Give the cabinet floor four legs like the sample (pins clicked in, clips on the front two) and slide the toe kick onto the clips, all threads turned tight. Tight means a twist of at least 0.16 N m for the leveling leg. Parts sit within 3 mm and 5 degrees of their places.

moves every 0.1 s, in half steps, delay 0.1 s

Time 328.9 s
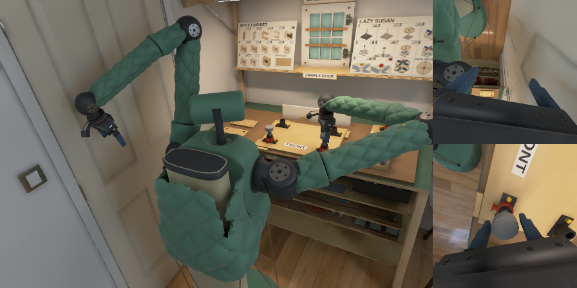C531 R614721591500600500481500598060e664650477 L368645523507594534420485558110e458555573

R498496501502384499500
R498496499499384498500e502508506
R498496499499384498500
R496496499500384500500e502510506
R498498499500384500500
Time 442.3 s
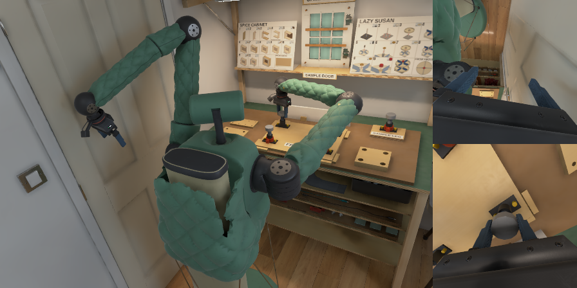C531 R575722678500600501452500588048e630659564 L367645523508594534420485559110e458555572

R499504498501612502500
R499504498501614502500
R499504498501612502500
R499504498502610501500
R499504498502612501500e493488504
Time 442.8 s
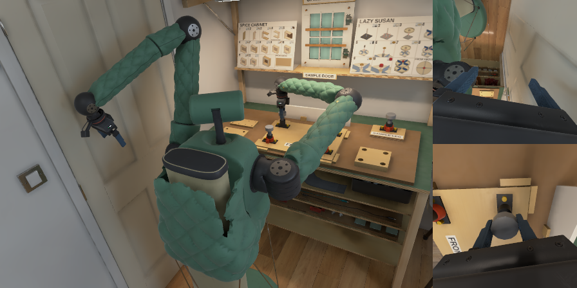C531 R575722678500600500555500584048e628654564 L367645523508594534420485558110e458555572

R499504498502612501500
R499504498502612499500
R499504498502612499500e489484505
R499504498502612501500
R499504498502612499500
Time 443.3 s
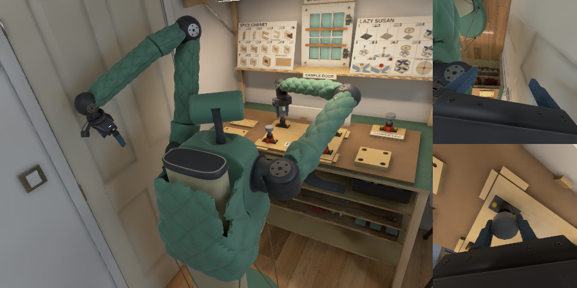C531 R575722677500600500600500500048e626647563 L367645523508594534420485559110e458555572

R499504498500598500500
R499504498502572501500e490490507
R501504498502552499500
R501504498502542499500
R501504498500540500500
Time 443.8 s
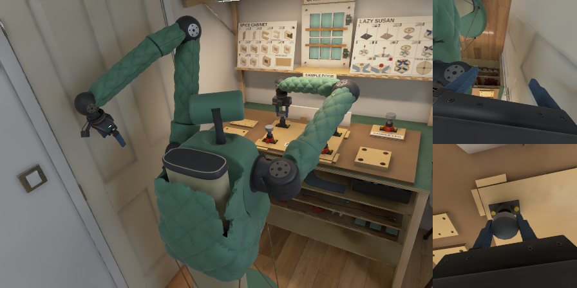C531 R575722677500600500583500445048e625643563 L367646523508594534420485558110e458555572

R501504498502540499500
R501504498502534499500
R501504498502520499500
hold
hold
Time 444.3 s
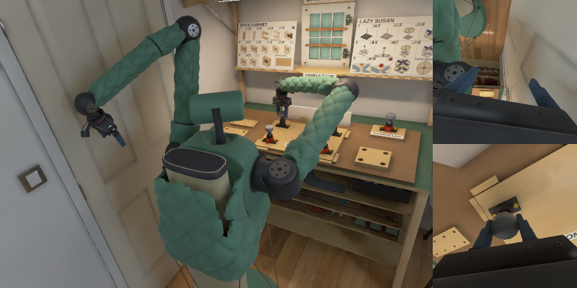C531 R575722677500600500567500426048e624642563 L367645523508594534420485559110e458555572

R501498498500500500500
hold
hold
hold
R499496496
hold
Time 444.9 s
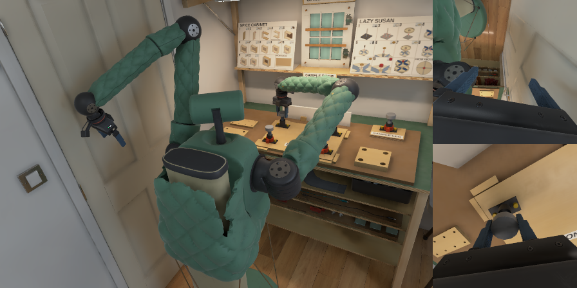C531 R575722678500600500567500426048e624642563 L367645523508594534420485559110e458555572

hold
hold
hold
R501496498500500500512
hold
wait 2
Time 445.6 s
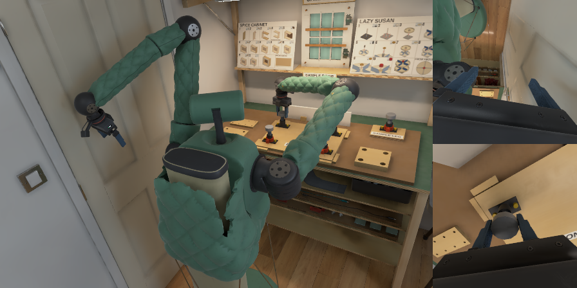C531 R575722677500600500567500426060e624641563 L367645523508594534420485559110e458555572

R499488498
R501468498500502500500
R504454499502498499500
R508450500502490499500
R515456500500478500500
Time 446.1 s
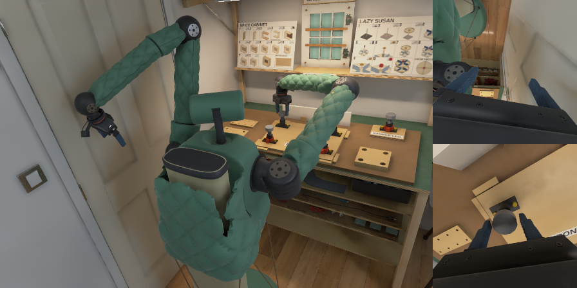C531 R576717678500600500567500426060e624639562 L367645523508594534420485559110e458555572

R523462501500470500500
R532474503500464500474
R537482503500462500500
R537490503500462500500
R539494505500462500500
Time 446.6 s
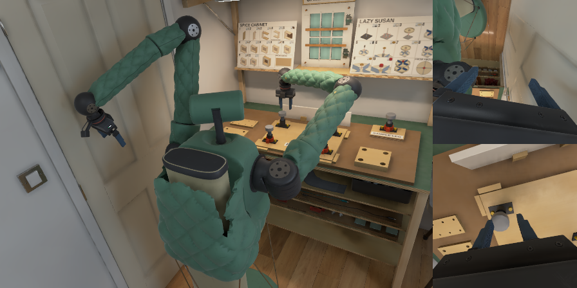C531 R583709679500600500586500449034e626640560 L367645523508594534420485559110e458555572

R541498504500462500500
R541500504500462500500
R539498505500462500500
R539498505500462500500
R539500505500462500500
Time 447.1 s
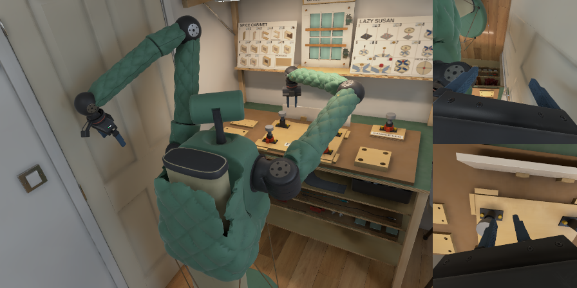C531 R593709681500600500598500482034e629644559 L367645523508594534420485559110e458555572

R539500505500462500500e502520506
R539498505502460499500e500516508
R539496505502462499500
R539498505500462500500
R539498505500462500500
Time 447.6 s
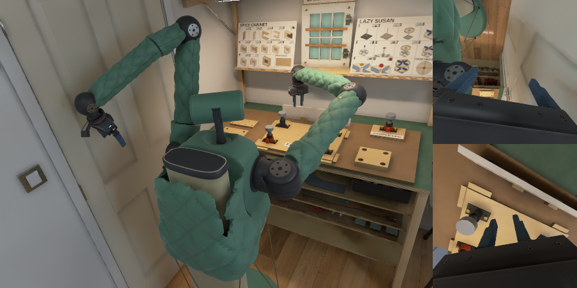C531 R604710683500600500599500516034e631648559 L367645523508594534420485559110e458555572

R539500505500462500500
R541500504500462500500
R539500505500462500500
R539498505501462498500
R537498505501464498500
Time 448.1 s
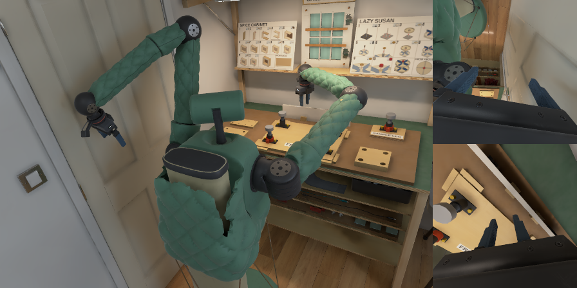C531 R614710685499600500587501549034e632651559 L367645523508594534420485559110e458555572

R537498505500464500500
R539500505500462500500
R539502505500462500500
R539504505500464500500
R537508505500468500500
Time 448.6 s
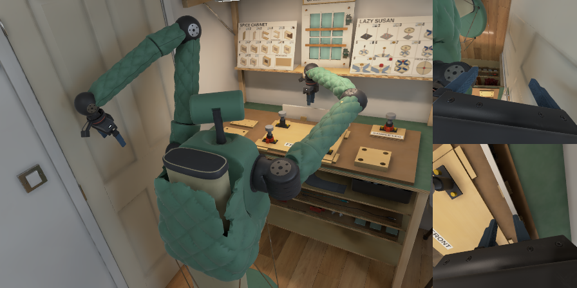C531 R624711686500600500566500575034e632655560 L367645523508594534420485559110e458555572

R530512503500478500500
R519514500502488499500
R508512500
hold
R499498498
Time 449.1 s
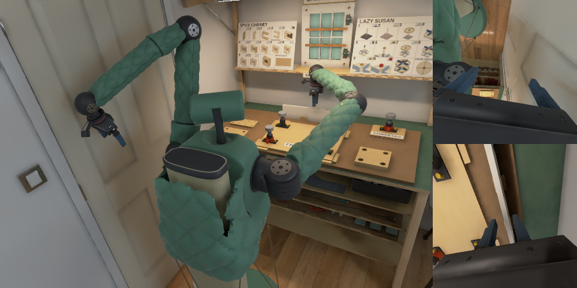C531 R630715687500600500555500583034e633658560 L367645523507594534420485559110e458555572

hold
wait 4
R498496499
hold
hold
hold
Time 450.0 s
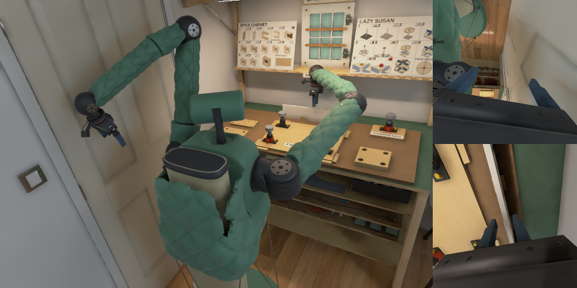C531 R630715688500600500555500583034e632658560 L367645523508594534420485559110e458555572

R499524498
R499554498
R499570498e495538516
R499566498
R499548496499500498500
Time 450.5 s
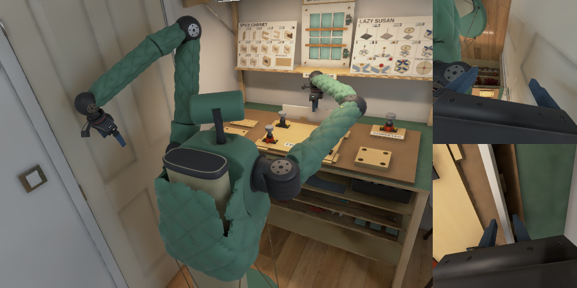C531 R630726688500600500555500583034e633662561 L367645523507594534420485558110e458555572

R499530496
R497512497500500500500
hold
hold
R499496498500500500466
hold
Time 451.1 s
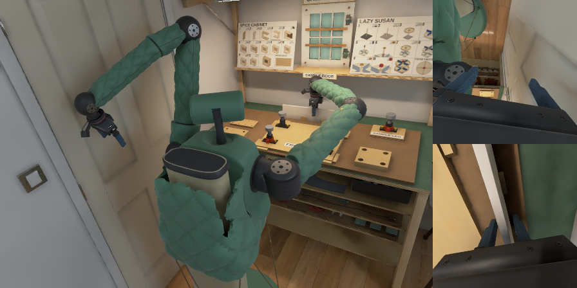C531 R630732688500600500555500583034e633665561 L367645523508594534420485558110e458555572

hold
hold
hold
hold
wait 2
R499478498
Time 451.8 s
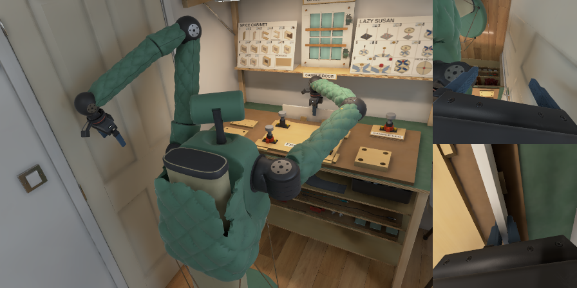C531 R630732688500600500555500583012e633665561 L367645523507594534420485559110e458555572

R499460498
R499446498
R497442497
R493432490
R485422479
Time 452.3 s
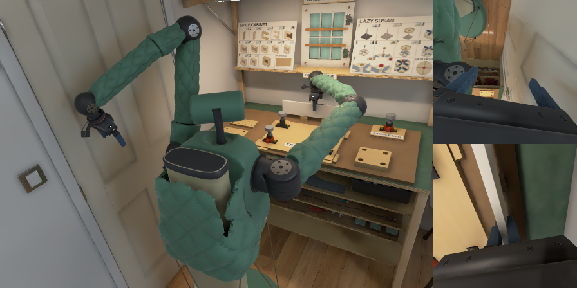C531 R630722687500600500555500583012e633661561 L367645523507594534420485559110e458555572

R476416461
R465408448
R460412437e519454461
R453420429e521456458
R446448418e528470448
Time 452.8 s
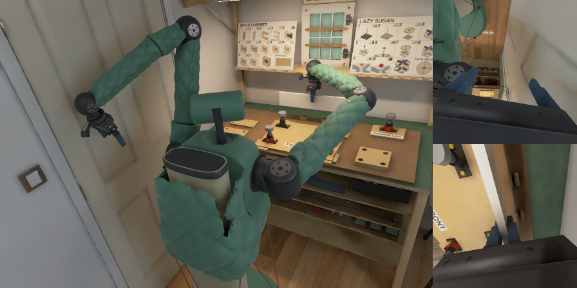C531 R622701676501600500555499583012e638649551 L367645523507594534420485558110e458555572

R438474408e532482442
R438490406e533492444
R437494404e531494444
R435496405e526492448
R432498402
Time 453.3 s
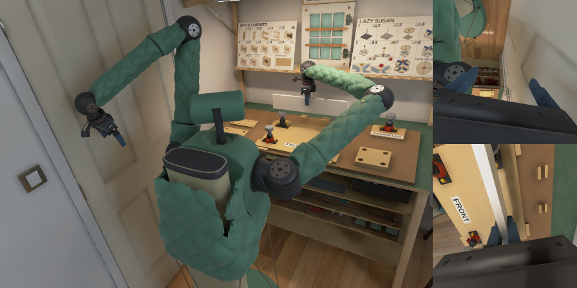C531 R607697652501600501555499583012e646643534 L367645523507594534420485558110e458555572

R433496403
R435496405
R435496405e516494457
R435496405e512488459
R432496402e511490461
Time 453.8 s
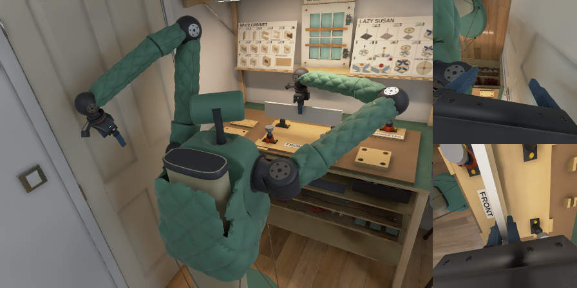C531 R591697628501600501555499583012e652640520 L367645523507594534420485558110e458555572

R433498403e510496465
R435504405e511500467
R438514412e509502474
R455546436e509516489
R475574466e510534505
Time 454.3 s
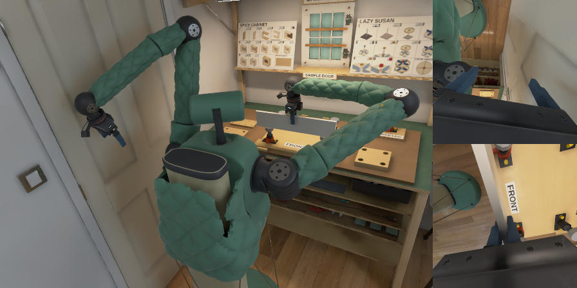C531 R575699604500600501555499583012e655638509 L367645523507594534420485558110e458555572

R493580492e507540517
R501566504e505534517
R500544506
R499526504
hold
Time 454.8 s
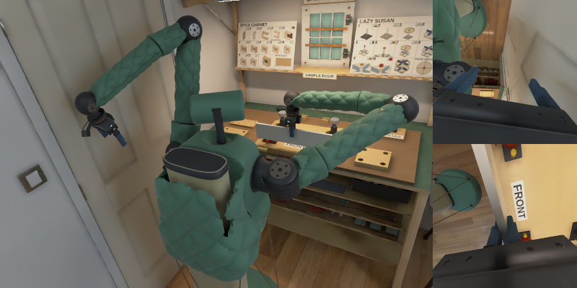C531 R574717603500600500555500583012e657646511 L368645523507594534420485559110e458555572

R498500501
hold
hold
hold
hold
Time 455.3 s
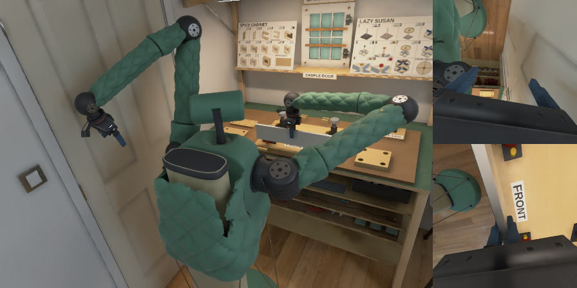C531 R574718604500600500555500583012e657646511 L368645523507594534420485558110e458555572

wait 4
R496494499
hold
hold
hold
R498504501
R499512502
R501514502
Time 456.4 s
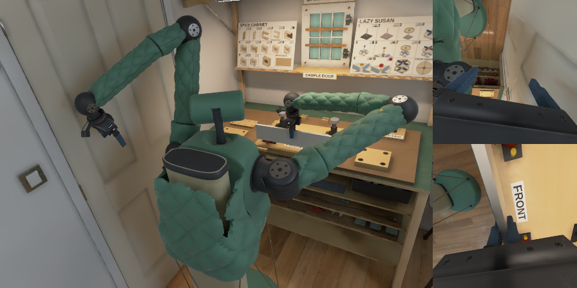C531 R574719604500600500555500583012e658647512 L367645523507594534420485558110e458555572

R501508502
R499504502
R499500502
R498502501
R498506499
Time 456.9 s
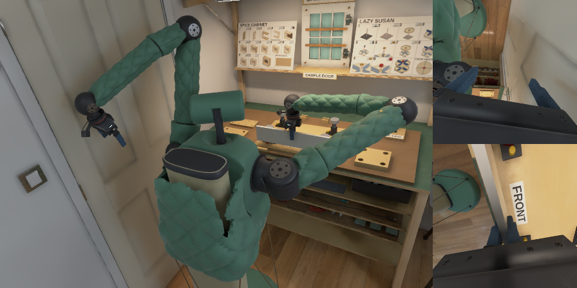C531 R575721605500600500555500583012e658648512 L368645523507594534420485558110e458555572

R498504499
hold
hold
hold
R498502499
R498508499
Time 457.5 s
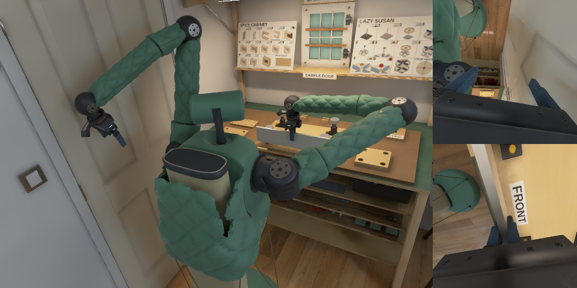C531 R575723605500600500555500583012e658649512 L368645523507594534420485558110e458555572

R498514499
R498514499
R498514499
R498510499e496500507
Re497500505
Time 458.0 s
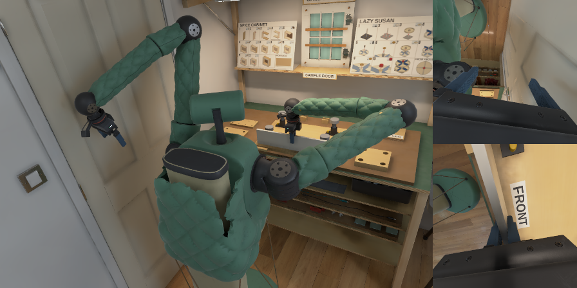C531 R575727604500600500555500583012e658651513 L368645523507594534420485558110e458555572

hold
hold
hold
R498496499
hold
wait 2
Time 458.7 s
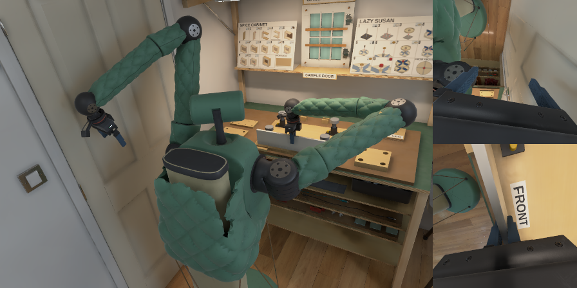C531 R575728604500600500555500583012e658651513 L368645523507594534420485558110e459555573

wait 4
R498498499500500500518
hold
hold
hold
R498492499
R498470501
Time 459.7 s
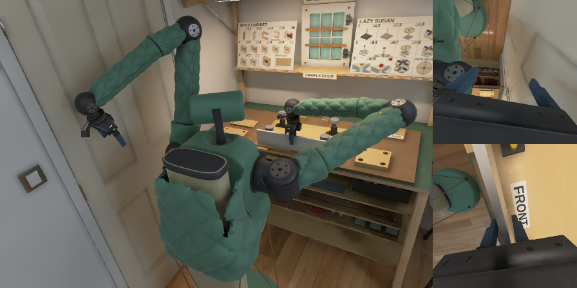C531 R575728604500600500555500583030e658651513 L367645523507594534420485558110e459555572

R496444499499500498530
R493416498
R491400492e490456488
R487398485e491454484
R483408480e491458484
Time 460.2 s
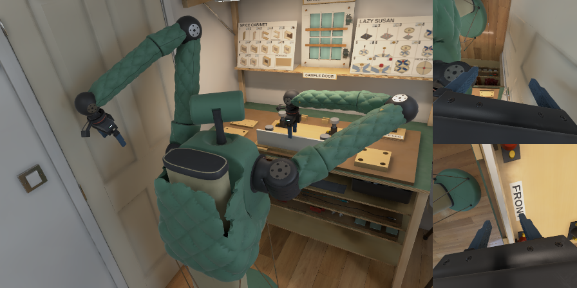C531 R574712604501600500555500583060e657644511 L368645523507594534420485559110e458555572

R483424478e493468485
R485440479e495476489
R488456483
R490474488
R494488494
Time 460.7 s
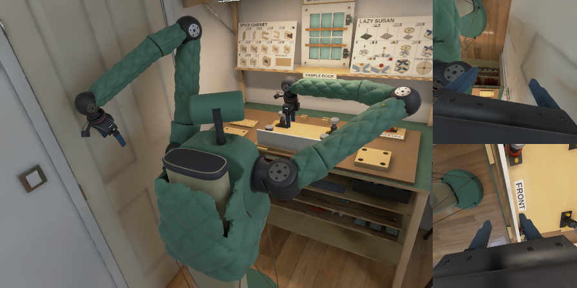C531 R571694599501600500555500583060e655635507 L367645523507594534420485558110e459555573

hold
hold
hold
hold
hold
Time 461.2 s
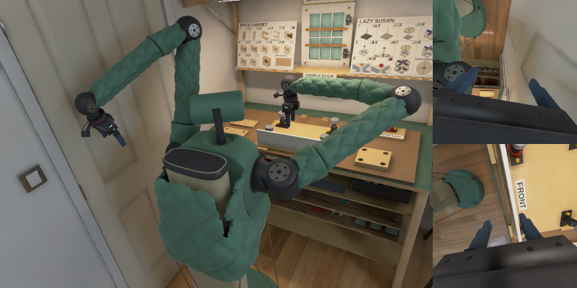C531 R570693598501600500555500583060e655634506 L368645523507594534420485558110e459555573

hold
hold
hold
hold
hold
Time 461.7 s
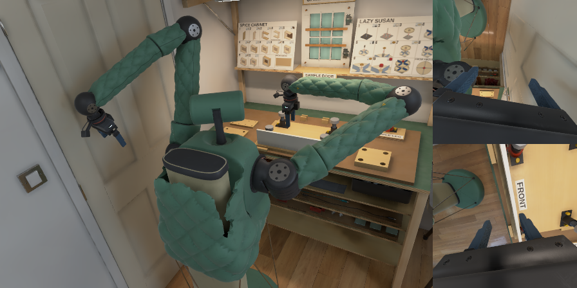C531 R570693598501600500555500583060e655634506 L367645523507594534420485558110e459555573

done
